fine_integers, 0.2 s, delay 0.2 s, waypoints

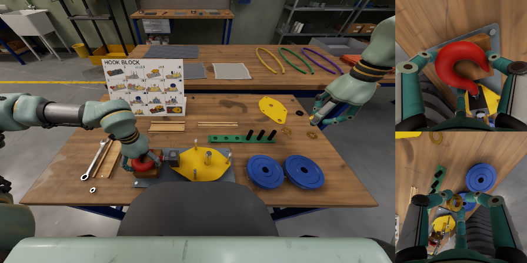R 417 -408 1055, 0 0 -100, -100 4 0, 31, tips 0 -27 146, 14 8 143, -24 14 147. L 351 210 889, -1 -1 -100, 99 17 -1, 93, tips 0 56 146, 46 -27 146, -47 -27 146. Base. Head 0 50. Camera 103 0 1367, 64 0 -77, 0 -100 0
41652,-40812,105547,21798,-22609,17,3112,0,-2667,14638,1445,843,14290,-2358,1373,14665,35130,21040,88947,-20212,-24006,162,9297,0,5561,14612,4639,-2720,14616,-4660,-2739,14643,0,0,0,18,8710

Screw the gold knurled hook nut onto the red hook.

41600,-40906,105525,21819,-22573,86,1489,0,-1667,14339,1245,743,14190,-1358,173,14165,35093,20385,89227,-20266,-24050,78,7822,0,912,13264,-681,756,11721,740,725,11841,4,58,1,9,8710
